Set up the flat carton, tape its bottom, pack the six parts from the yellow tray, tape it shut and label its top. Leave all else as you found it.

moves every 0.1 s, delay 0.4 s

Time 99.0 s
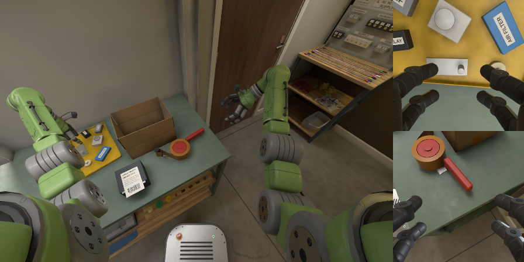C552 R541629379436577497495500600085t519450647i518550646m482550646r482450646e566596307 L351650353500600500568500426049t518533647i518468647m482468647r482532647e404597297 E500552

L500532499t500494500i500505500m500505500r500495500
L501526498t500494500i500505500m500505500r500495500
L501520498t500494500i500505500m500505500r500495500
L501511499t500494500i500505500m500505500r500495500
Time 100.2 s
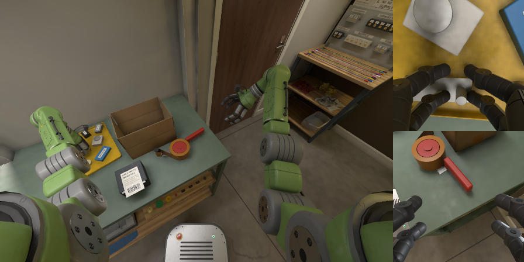C552 R541629379436577497495500600085t519450647i518550646m482550646r482450646e566596307 L351672353500600500569500427013t518512647i518483647m482483647r482517647e404605297 E500552

Li500505500m500505500
L502498498i500505500m500501500
Lt500498499i500502499m500502499r500498499
Lt500495497i500505497m500506497r500493498
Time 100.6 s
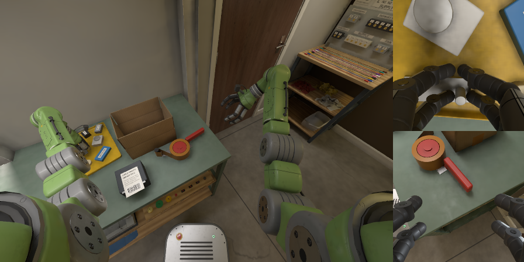C552 R541629379436577497495500600085t519450647i518550646m482550646r482450646e566596307 L351672353500600500569500427000t518505647i518489647m482489647r482518647e404605297 E500552

Li500505497
hold
hold
L502482499t500496499
L502465499
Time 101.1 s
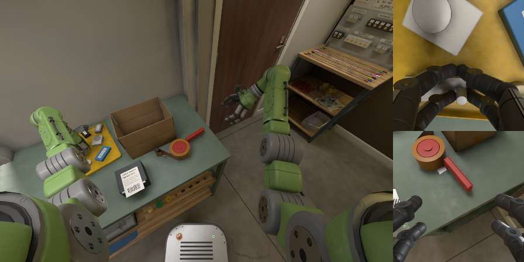C552 R541629379436577497495500600085t519450647i518550646m482550646r482450646e566596307 L351672353500600500569500427000t518504646i518491646m482491646r482517647e404605297 E500552

L504453499e501490501
L508448499501500501500i500505498
L518448502503501502500t500497498
L530450505505502503500
L539454506506503504500i500504498
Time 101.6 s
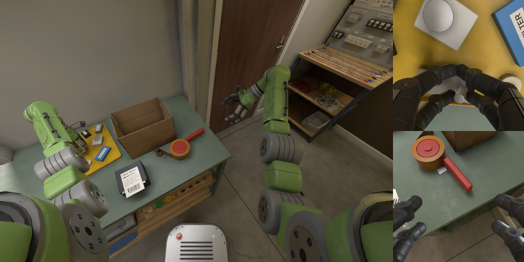C552 R541628379436577497495500600085t519450647i518550646m482550646r482450646e566596307 L351663353500600500569500427000t518503647i518491646m482490647r482517647e405603297 E500552

L545456507508503505500
L548458508508504505500
L548459509508504505500
L549462509509504504500
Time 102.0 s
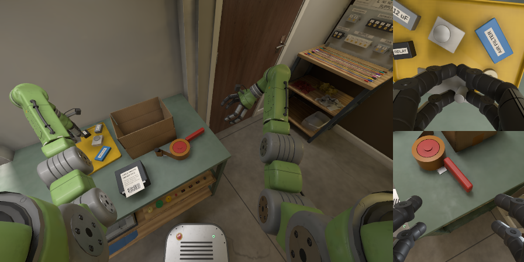C552 R542628379436577497495500600085t519450647i518550646m482550646r482450646e566596307 L360642355496600506567507426000t518504646i518491646m482490647r482517647e410601295 E500552

L551467509510504504500
L555476510512506504500t500498499
L558485510514507504500
L557493510513507503500
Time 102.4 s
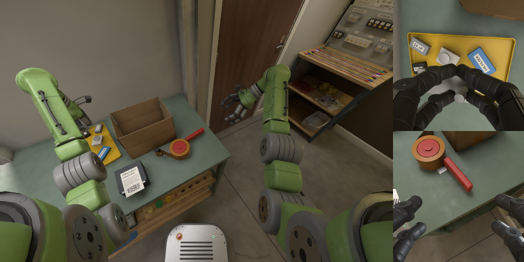C552 R541628379436577497495500600085t519450647i518550646m482550646r482450646e566596307 L379624359488597519562522425000t518503646i518491646m482490647r482517647e422601291 E500552

L553501510511507502500
L538518510503505499500
L522535509493503497500
L509549508486502495500
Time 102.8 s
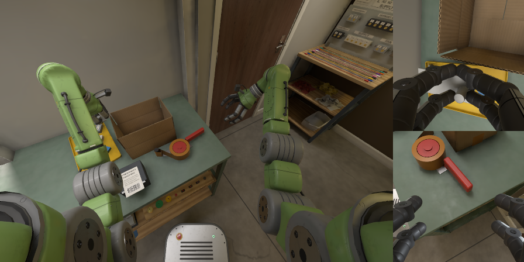C552 R541628379436577497495500600085t519450647i518550646m482550646r482450646e566596307 L402615364484591538553540425000t518504646i518491646m482490647r482517647e435605285 E500552

L501556506482501494500
Re500499501 L498557503481500494500e494502521
L499554500483500495500
L501548497486500496500
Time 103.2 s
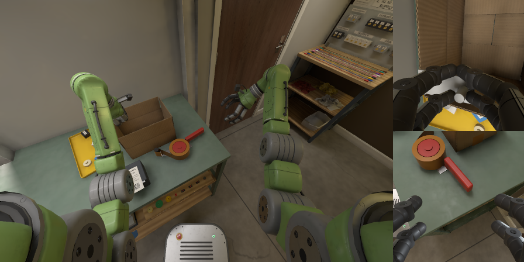C552 R541628380436577497495500600085t519450647i518550646m482550646r482450646e565596307 L417626369488592538549538422000t518504646i518491646m482490647r482517647e442611284 E500552

L502543494489500497500
L502537494492500498500
L501530496495500498500
L501524498
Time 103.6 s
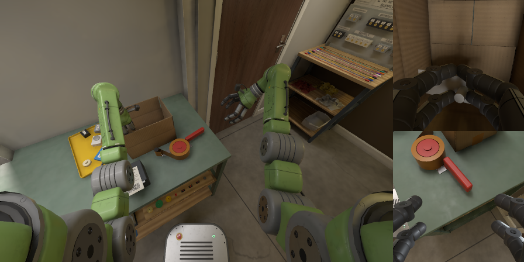C552 R541628379436577497495500600085t519450647i518550646m482550646r482450646e566595307 L417650369497599511551511415000t518504646i518491646m482490647r482517647e440611290 E500552

L500518498
L500510498
hold
hold
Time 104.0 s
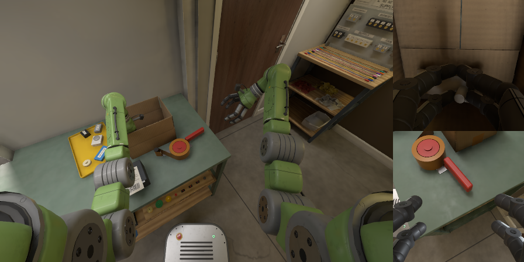C552 R541628379436577497495500600085t519450647i518550646m482550646r482450646e566595307 L417666368500600500551499414000t518504646i518491646m482490647r482517647e439614294 E500552

hold
hold
L500500499
L499500499i500503498
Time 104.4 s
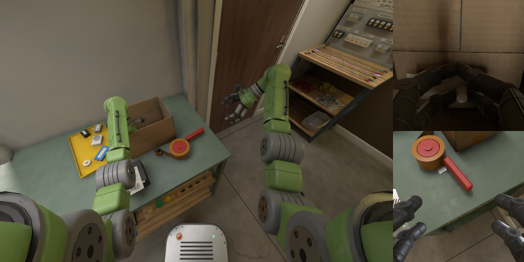C552 R541628379436577497495500600085t519450647i518550646m482550646r482450646e566595307 L417670368500600500551500414000t518504646i518491646m482492646r482517647e439616294 E500552

hold
L500500499i500503499
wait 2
Lt500500499i500502499m500503499r500495498
Lt500507500i500496500m500497500r500498499
Lt500515501i500490501m500491501r500501500
Lt500516501i500488501m500489501r500502500
Lr500503500
Lt500504500i500496500
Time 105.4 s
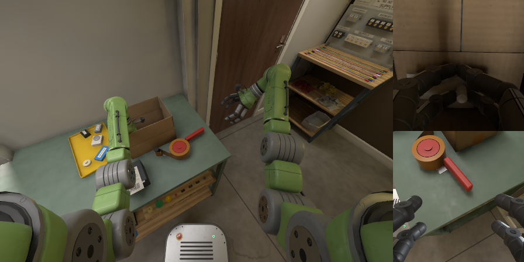C552 R541628379436577497495500600085t519450647i518550646m482550646r482450646e566595307 L417670368500600500551500414000t518504646i518491646m482492646r482517647e439616294 E500552

Li500499500r500501500
hold
hold
Lt500499500i500501500
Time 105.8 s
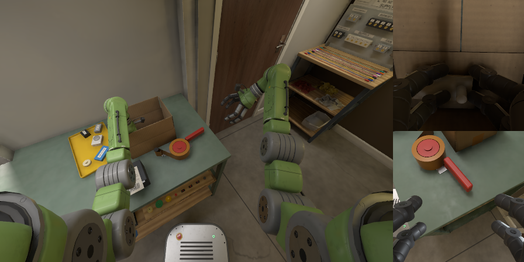C552 R541628379436577497495500600085t519450647i518550646m482550646r482450646e566595307 L417670368500600500551500414024t518520647i518480647m482482647r482519647e439616294 E500552

L500493499
L500481499501500501500
L500468500503500501500
L499457502507500502500
L499449503511500503500
L500442502515500504500
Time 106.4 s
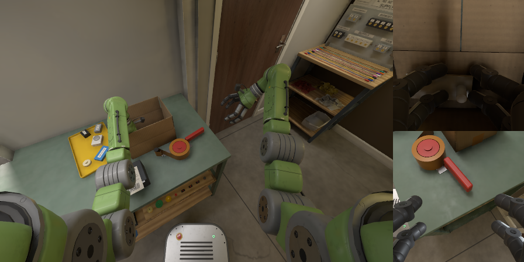C552 R541628379436577497495500600085t519450647i518550646m482550646r482450646e566595307 L417669368500600500551500414025t518521647i518479647m482480647r482520647e439616294 E500552

L500439498517500505500
L501439495519500506500
L502439493520500506500
L502439492521500506500
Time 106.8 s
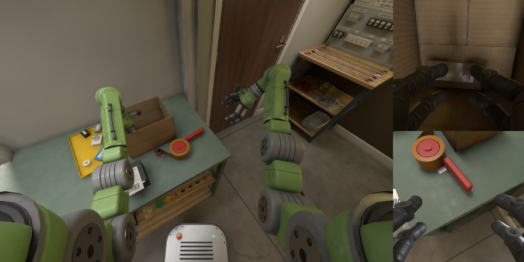C552 R541628379436577497495500600085t519450647i518550646m482550646r482450646e566595307 L417652369497599511551511415024t518520647i518480647m482480647r482520647e440611291 E500552

L502453493516500505500
L501478496
hold
L499500501500500500500
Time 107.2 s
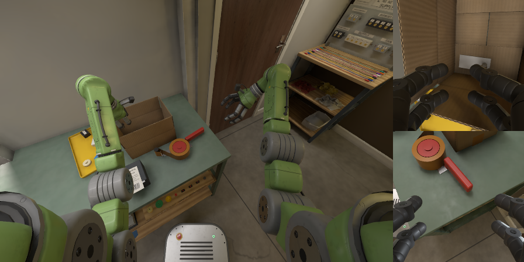C552 R541628379436577497495500600085t519450647i518550646m482550646r482450646e566595307 L417626369489592538549539422024t518520647i518480647m482480647r482520647e442610283 E500552

hold
hold
L484503501496516508500t500505500i500495500m500495500r500505500
L467507505493532516500t500510500i500490500m500489500r500511500
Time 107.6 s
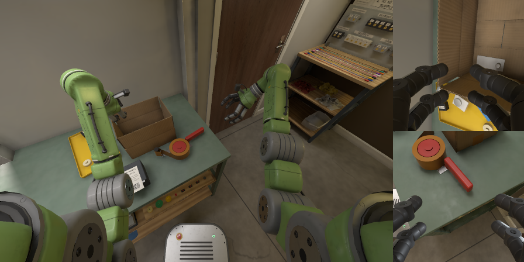C552 R541628380436577497495500600085t519450647i518550646m482550646r482450646e566595308 L417613368485585551547551428024t518520647i518480647m482480647r482520647e443610280 E500552

L459509507491538519500t500511500i500488500m500488500r500512500
L459509507491538519500r500508500
L459508507492539519500
L460508506493540519500
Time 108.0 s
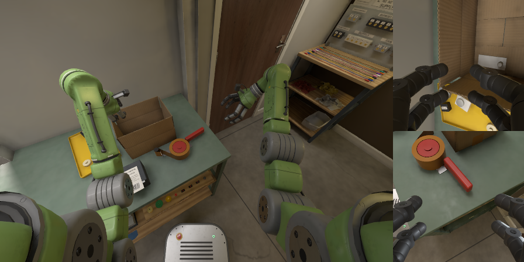C552 R541628379436577497495500600085t519450647i518550646m482550646r482450646e565595307 L414614368485585550537552423026t518521647i518479647m482479647r482521647e442610281 E500552

L461508505493539518500
L462509505494538518500
L461516506497535518500
L460525506501530517500
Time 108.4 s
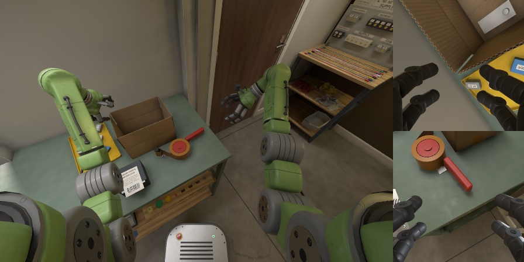C552 R541628379436577497495500600085t519450647i518550646m482550646r482450646e566595307 L397618372489588546475543413048t518532647i518468647m482468647r482532647e432608287 E500552

L459535506506525517500
L459543506510521516500
L459547505511519516500
L461544504511517515500
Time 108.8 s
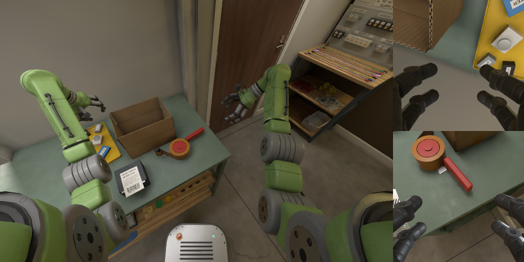C552 R541628379436577497495500600085t519450647i518550646m482550646r482450646e566595307 L380623375492589544423522440049t518532647i518467647m482467647r482532647e421608293 E500552

L476527502508510510500
L492510500
hold
hold
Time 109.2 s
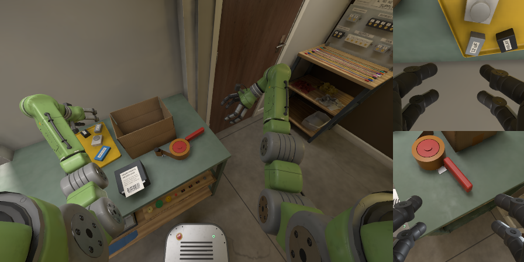C552 R541628379436577497495500600085t519450647i518550646m482550646r482450646e566595307 L362641379490582556404507472049t518532647i518467647m482467647r482532647e416618289 E500552

hold
hold
L501499499
L502499499
